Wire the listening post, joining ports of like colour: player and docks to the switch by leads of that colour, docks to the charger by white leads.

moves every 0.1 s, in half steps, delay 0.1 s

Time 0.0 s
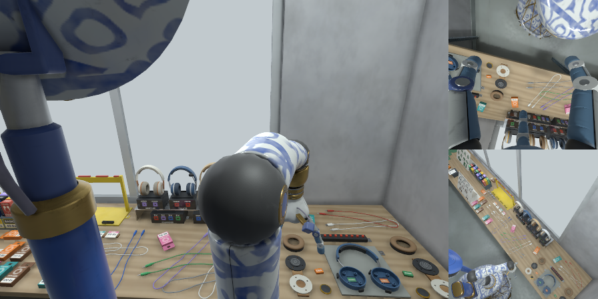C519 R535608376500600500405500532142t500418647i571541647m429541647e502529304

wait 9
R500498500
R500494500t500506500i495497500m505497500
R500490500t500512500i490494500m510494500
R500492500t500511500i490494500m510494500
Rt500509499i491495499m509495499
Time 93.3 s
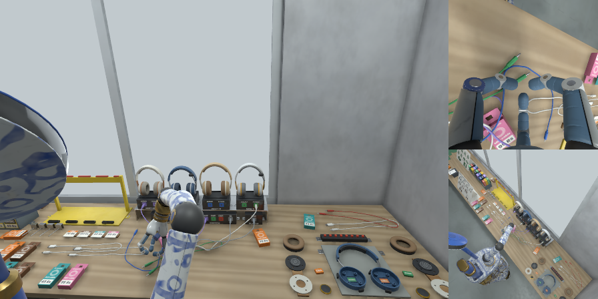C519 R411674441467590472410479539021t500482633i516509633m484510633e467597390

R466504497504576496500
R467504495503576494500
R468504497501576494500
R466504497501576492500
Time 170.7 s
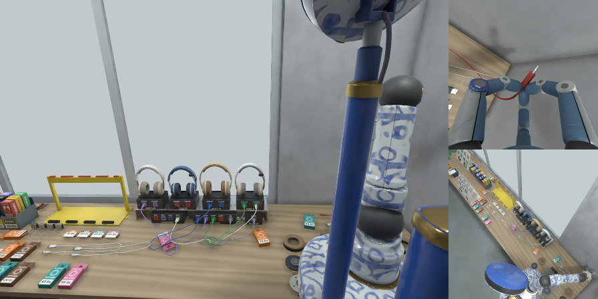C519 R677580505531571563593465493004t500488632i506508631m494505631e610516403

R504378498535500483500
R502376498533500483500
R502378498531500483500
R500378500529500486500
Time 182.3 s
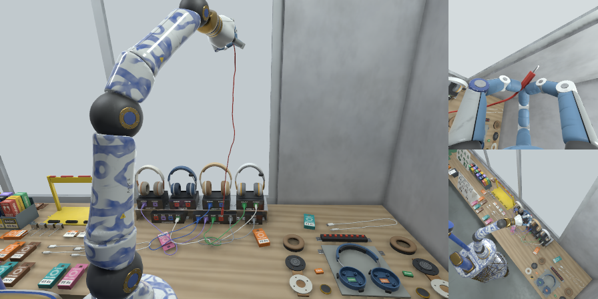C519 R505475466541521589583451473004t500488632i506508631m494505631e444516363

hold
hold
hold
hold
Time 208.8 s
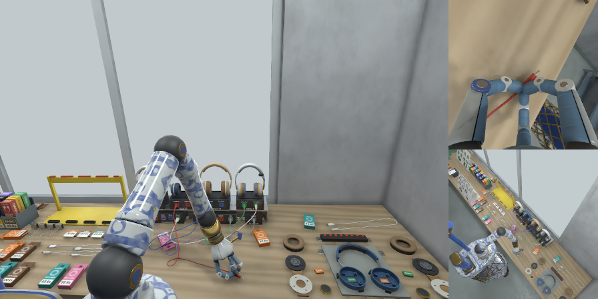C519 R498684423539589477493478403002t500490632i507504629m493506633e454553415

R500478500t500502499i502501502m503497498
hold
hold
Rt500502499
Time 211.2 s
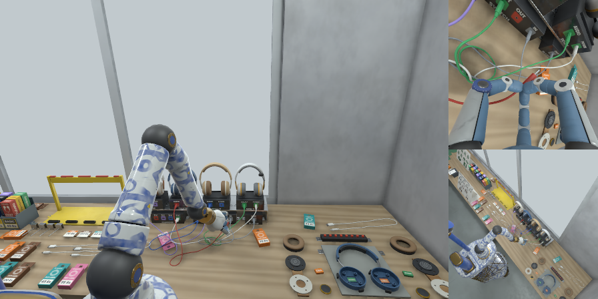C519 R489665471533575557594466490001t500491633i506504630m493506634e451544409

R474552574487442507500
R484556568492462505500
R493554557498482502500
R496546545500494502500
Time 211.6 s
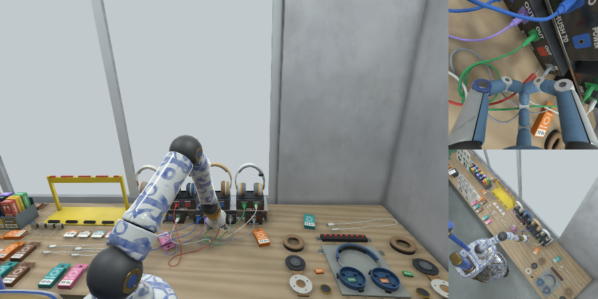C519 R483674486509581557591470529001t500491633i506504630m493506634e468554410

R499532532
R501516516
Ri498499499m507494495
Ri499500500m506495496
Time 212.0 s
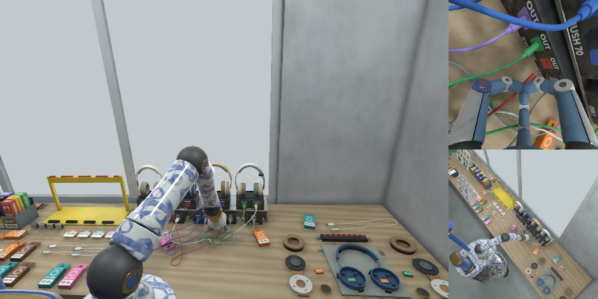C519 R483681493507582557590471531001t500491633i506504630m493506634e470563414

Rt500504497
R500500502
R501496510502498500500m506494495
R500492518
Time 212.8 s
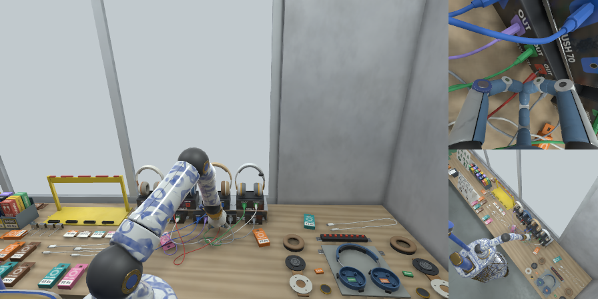C519 R483680497506581559590470532001t500491633i507504630m493506634e471564414

R504508506
R504508504
R502502506
R499498508t500505497i498499500
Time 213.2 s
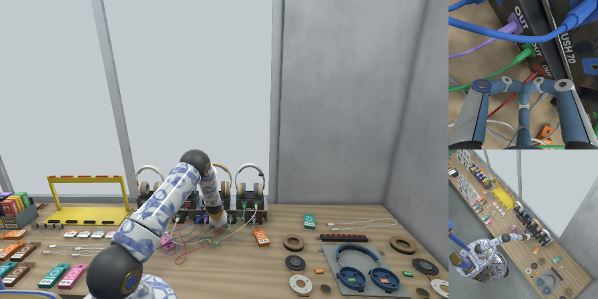C519 R484681498506581559590470532001t500491633i506503630m493506634e472566415

R499496508t500506496i498499499m507494494
Ri497499499m508494493
Rt500507496
hold
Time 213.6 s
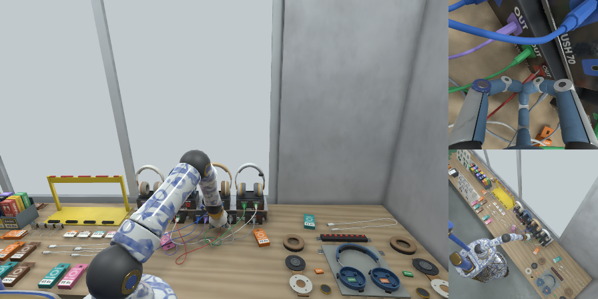C519 R484681498506581559590470532001t500490633i506503630m492506634e472566415

hold
R500498500
R500498496
hold
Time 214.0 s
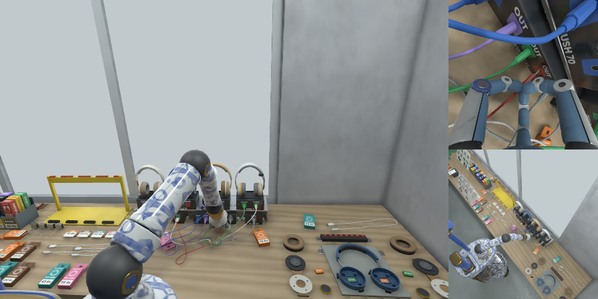C519 R484681498506581559590470532001t500490633i506503630m492506634e472566415

R502502500i498499499m508494494
R502502504t500505497i499500500m507494495
R501502506
R501500506
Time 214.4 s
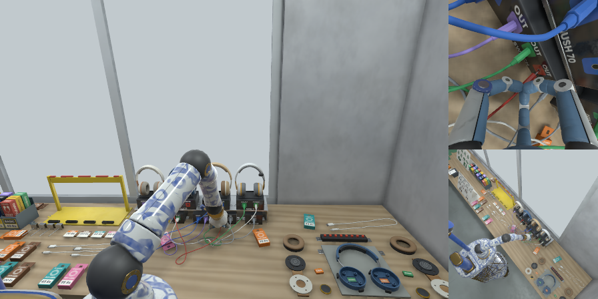C519 R484681498506580559590470532001t500491633i506503630m493506634e472566415

R501500506
Ri498499499m507494494
Rt500506496i497499498m508493493
Ri497498498m509493493
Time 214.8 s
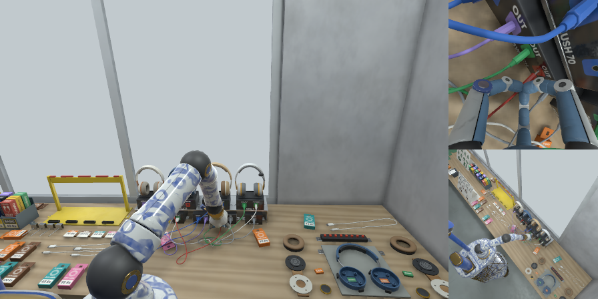C519 R484682499506581559590470532001t500491634i506503630m493506635e472567415

hold
R500498504t500508495i495497497m511492491
R499496506t500513490i489494491m517488484
R497494508t500518485i483491484m522485476
R499494512m523485476
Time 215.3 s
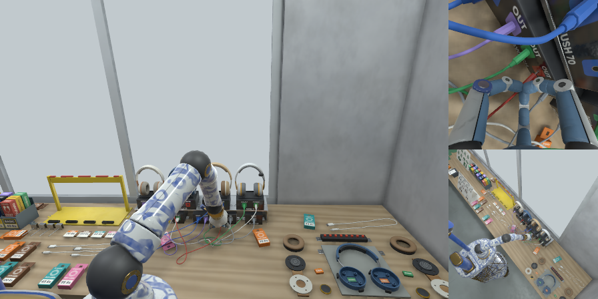C519 R484681499506581559590470532001t500491634i506503630m493506635e472566415

R499496516
R499500516
R500500518
R500500520
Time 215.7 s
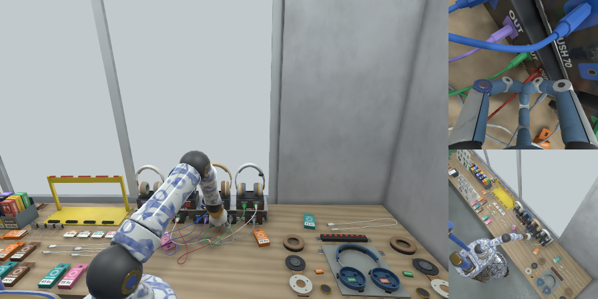C519 R484681500506581559590470532000t500492633i505503630m493506634e472567415

R500500524
R500500524
hold
R501500512
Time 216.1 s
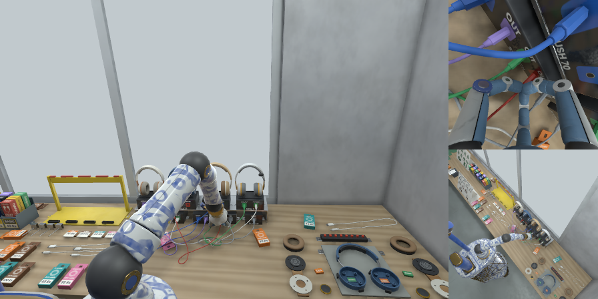C519 R484681501506581559590471532000t500491633i505503630m493506634e472568416

R501500506
R500500502
R500500498
R500498498
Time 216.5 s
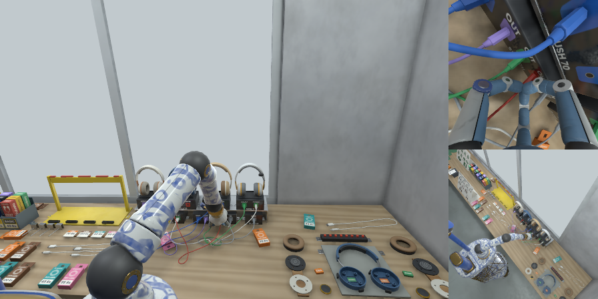C519 R484681501506581559590470532000t500492633i505503630m493506634e472567416

hold
hold
R500500498
R500498496t500517486
R499492486t500511490i490494490m516488483
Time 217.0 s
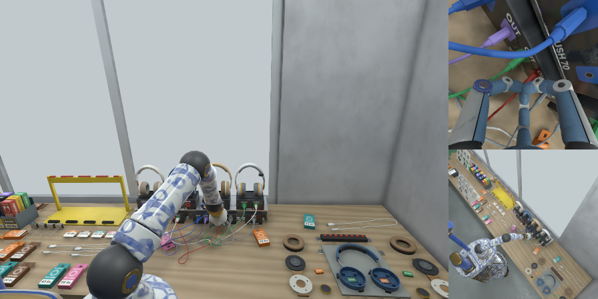C519 R484681501506580559590470532000t500492633i505503630m493506634e472567416

R496480472t500499496i501500498m502496493
R488462453498498500500t500491500i509505502m492502498
R477442442496496500500t500489502i510506503m490505501
R466426435486490501500t500492501
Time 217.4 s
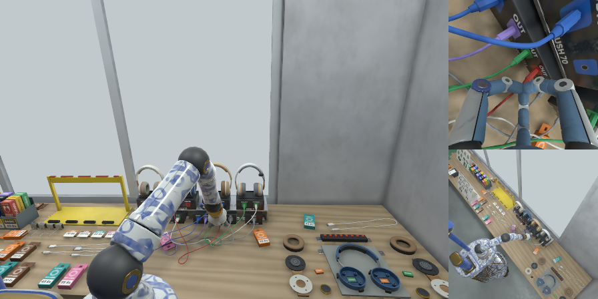C519 R483677496506581559590470532002t500490631i508503629m493504630e471561413

R460414427476482502500t500496500
R455408423468474501500t500499500
R454408428464470501500m499500500
R454412436468472501500e508448433
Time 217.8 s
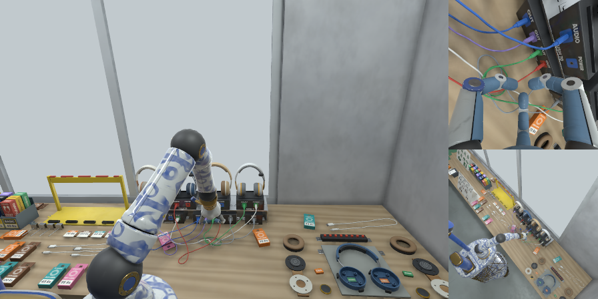C519 R475661481500588548585475546020t500482632i516509633m485509633e471544400

R461422443472478498500e497458446
R468440455480484498500
R475456468486490499500
R486476481
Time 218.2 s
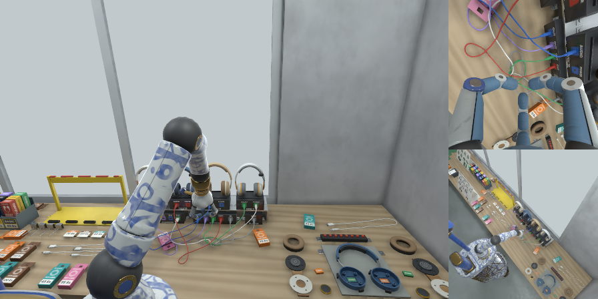C519 R466646468495595530576484563020t500482633i516509633m484509633e470534388

R495490492
hold
hold
hold
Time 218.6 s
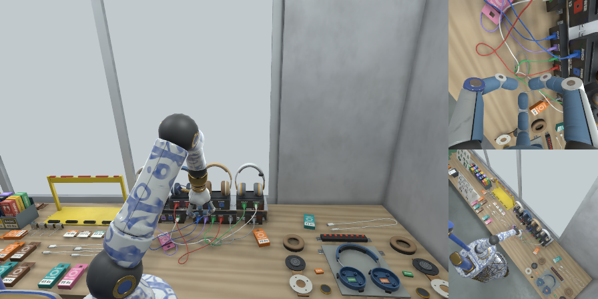C519 R465642466495596527575486565020t500482633i516509633m484509633e469532386

B501497500
B502492500
B503485500
B503479500
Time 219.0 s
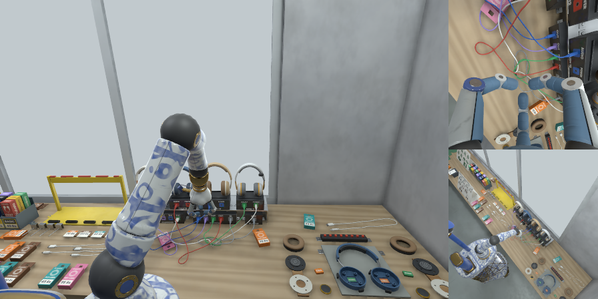C519 R466642466495596527575486565020t500482633i516509633m484509633e470532386

R500500500 B504473500
B506467500
B507462501
B508456501
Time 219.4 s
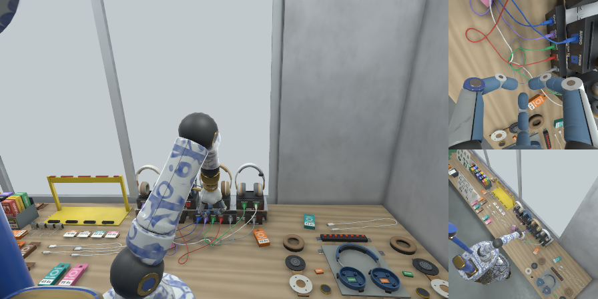C519 R478642468495596527575486565020t500482633i516509633m484509633e481532387

B509451500
B510447500
B510444500
B511441501
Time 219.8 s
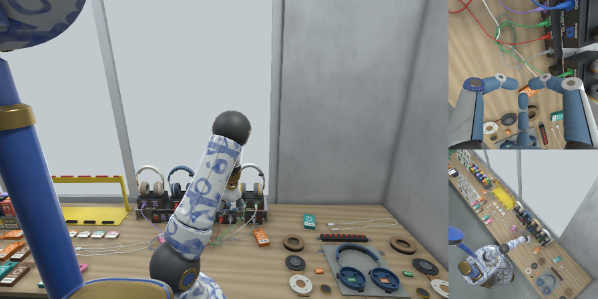C519 R499643470495596527575486565020t500482633i516509633m484509633e501532390

B512437501
B512435501
B512432500
B512431500
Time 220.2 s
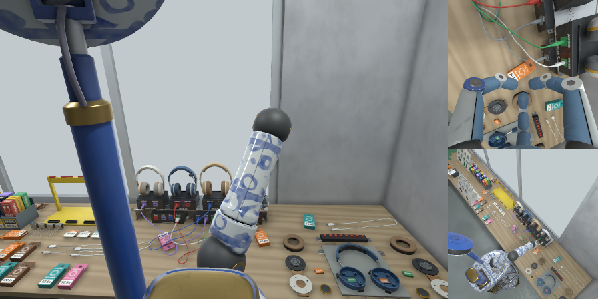C519 R525643474495596527575486565020t500482633i516509633m484509633e526532393

B513430501
B513430501
B513430501
B513431500
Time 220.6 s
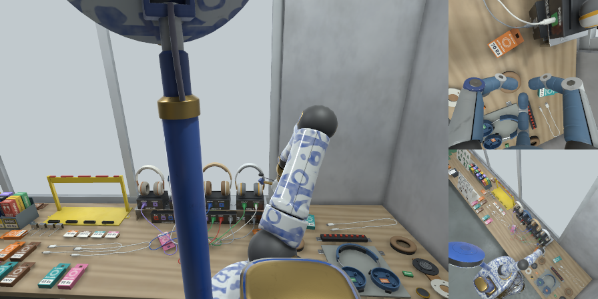C519 R555643477494596527574486565020t500482633i516509633m484509633e556532397

B512433500
B512435500
B511436501
B511439501
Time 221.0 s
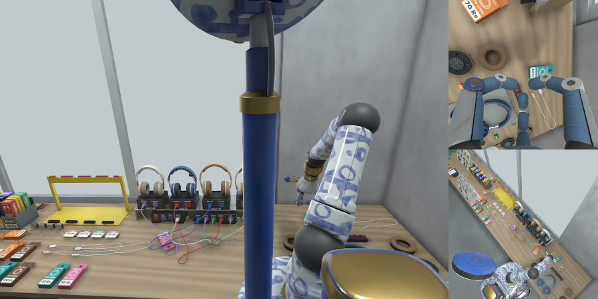C519 R582642481494596527574486565020t500482633i516509633m484509633e584532400

B510443501
B510448500
B509452500
B508457500
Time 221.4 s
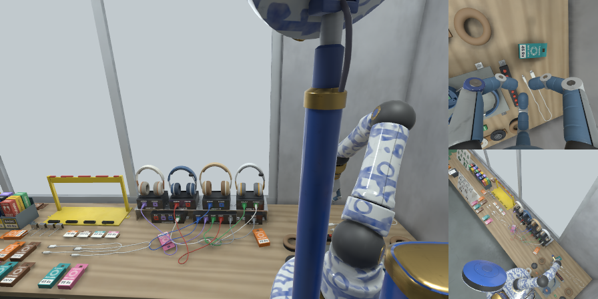C519 R606642484494596527574486565020t500482633i516509633m484509633e608532404

B507462501
B506467501
B505473500
B504479500
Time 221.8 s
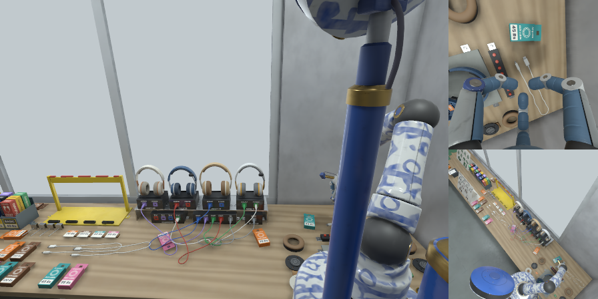C519 R621643486494596527574486566020t500482633i516509633m484509633e625532406

B503485500
B501491500
hold
hold
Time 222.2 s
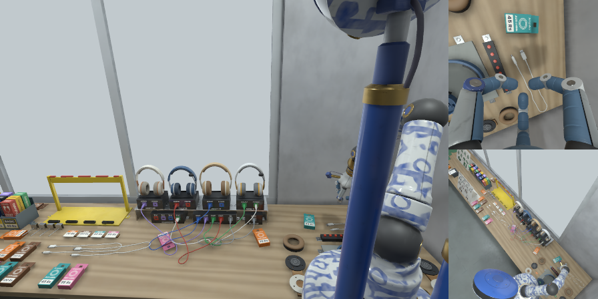C519 R627643486494596527574486566020t500482633i516509633m484509633e632532407

hold
hold
hold
hold
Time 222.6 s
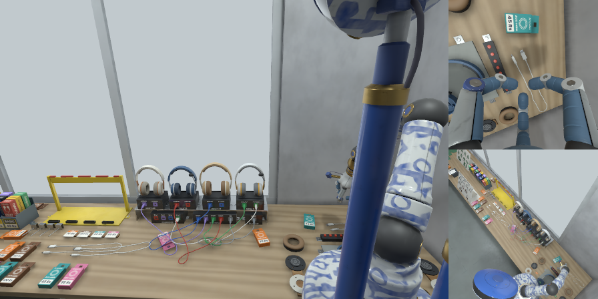C519 R627643486494596527574486566020t500482633i516509633m484509633e632532407

R502490504500492500500
R507486509502482502500
R514508519506464503500
R516536525508444503500
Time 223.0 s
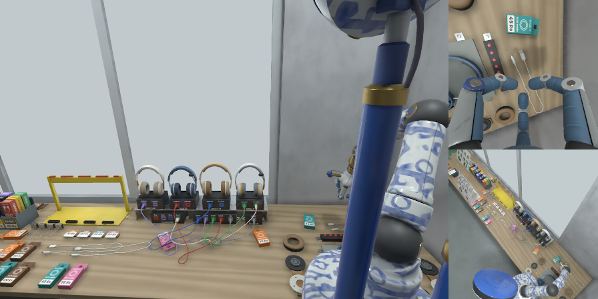C519 R627641488491596527568486572020t500482633i516509633m484509633e633533406

R516550527508434505500
R514548523506434505500
R514546521507434507500
R514544521507432507500
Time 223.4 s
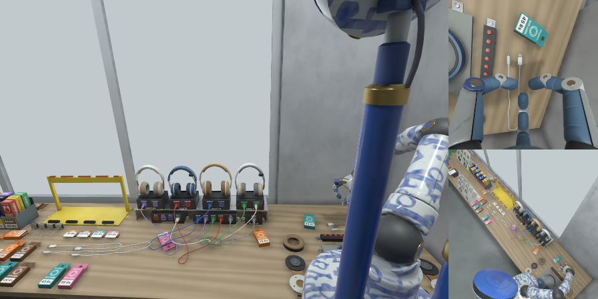C519 R630650493477594524530483594020t500482633i516509633m484509633e649547409

R514544523507432507500
R514544523505434508500e537606533
R512548523503434510500
R512550525503434510500
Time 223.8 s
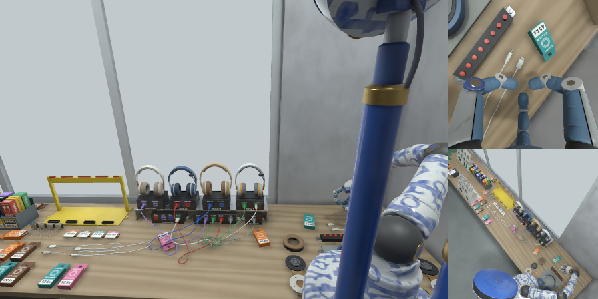C519 R633659497462591513484480597020t500482633i516509633m484509633e660567414

R508558525503440508500
R504562524501450506500
R499558514500470502500
R493546507
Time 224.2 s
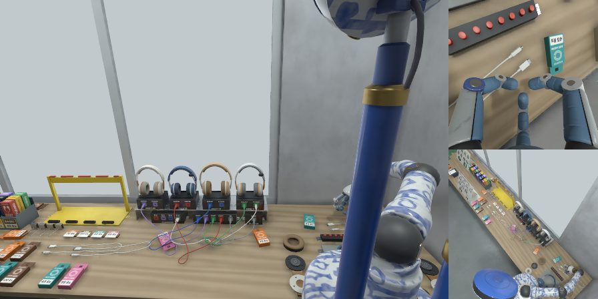C519 R634672502454589496448477582020t500482633i516509633m484509633e655592428

R494524502
hold
hold
hold
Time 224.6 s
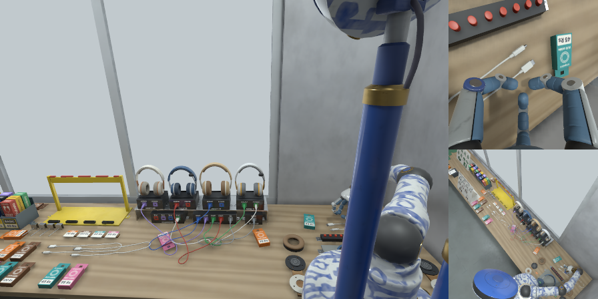C519 R634675503455589496448477582020t500482633i516509633m484509633e654594429

hold
hold
R486518497500498500500
R473538494500496500500
R467552493
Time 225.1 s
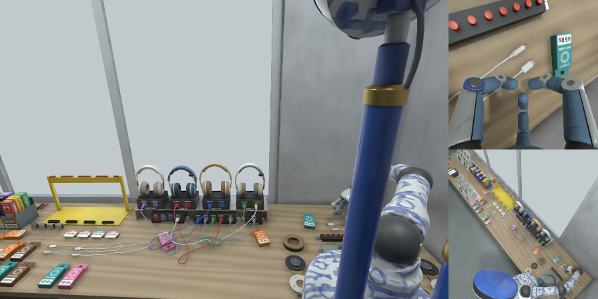C519 R633676502455589496447477582020t500482633i516509633m484509633e654594429

R469554493500496500500
R480546496
R490534497
R496518498
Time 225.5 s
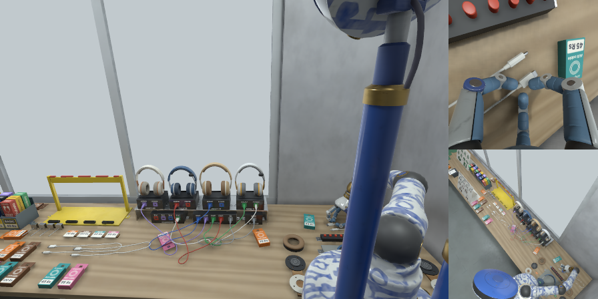C519 R627687501455589494445477581020t500482633i516509633m484509633e653599431

hold
R496512500498500500500t500498502
Rm497499502
Rt500497503
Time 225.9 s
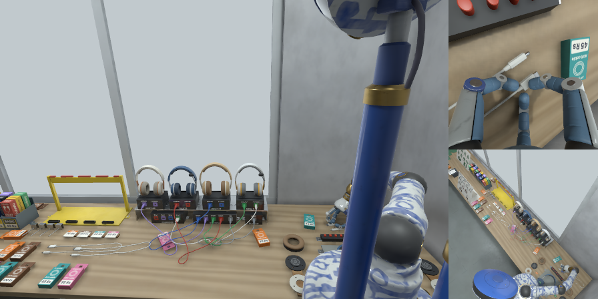C519 R627688501455589495445477581018t500483631i516509633m486510631e652599431

Rt500500502i497499499m499498502
Rt500503502i495498500m501497502
Rm502497502
Rt500503502i496498500m502497502
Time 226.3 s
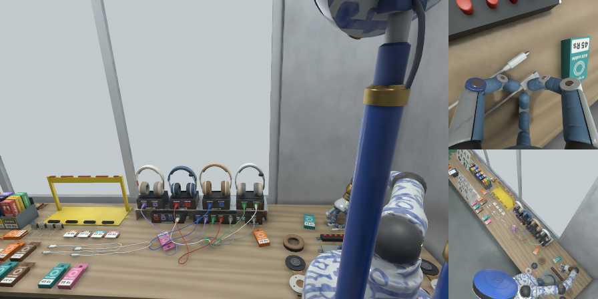C519 R627688501456590495445478581014t500485631i513508633m488509631e652599431

Rt500498501i496497499m502497501
R496512498t500499501i498499499m499499500
Rt500501499i496497497m502497498
Rt500504498i493496496m505496496
R496510498t500505498i493496496m506495496
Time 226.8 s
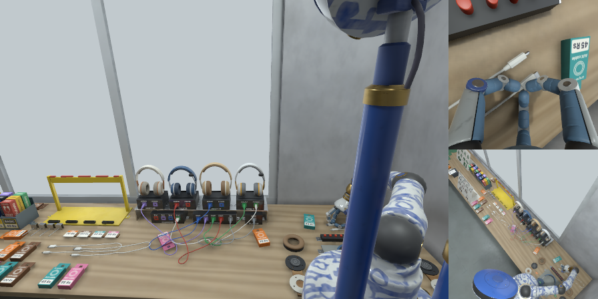C519 R627688501455589495445477581010t500486631i511507631m490507631e652599431

R496500498
R496490498t500505498i496498498m506495496
R498482500t500505498i496498499e505494494
R502476500t500503499i498499500m503497498
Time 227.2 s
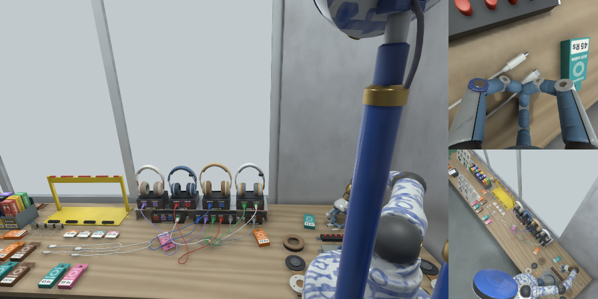C519 R626688501455589494445478581002t500488631i506503628m493506630e652599431

R502474500
R500470500t500503499i498499500m504496498
R498468500
R500468500t500503499i497499499
